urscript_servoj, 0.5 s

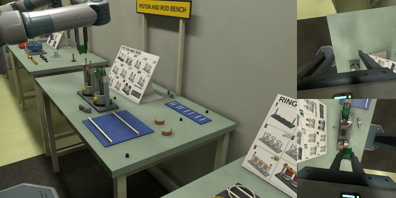R joints 97 6 -83 94 97 -97 -1, 535 87 307, 0 0 -100, -100 0 0, 33. L joints 93 65 -74 117 100 -107 145, 500 381 328, 0 0 -100, 100 3 0, 100. Torso joints 801. Base. Camera 18 -1355 604, 52 76 -38, 83 -56 1
servoj([1.6948, 0.0985, -1.4503, 1.6487, 1.7007, -1.6937, -0.0102]) # right
rq_move(189) # right
servoj([1.6300, 1.1370, -1.2840, 2.0348, 1.7496, -1.8606, 2.5269]) # left
rq_move(56) # left
set_torso([0.801])
set_base([0.000, 0.000, 0.0000])

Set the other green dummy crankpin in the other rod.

servoj([1.5996, 0.0826, -1.5107, 1.5743, 1.5962, -1.6282, -0.0817]) # right
rq_move(209) # right
servoj([1.6300, 1.1384, -1.2836, 2.0362, 1.7500, -1.8601, 2.5267]) # left
set_base([0.000, 0.000, 0.0005])
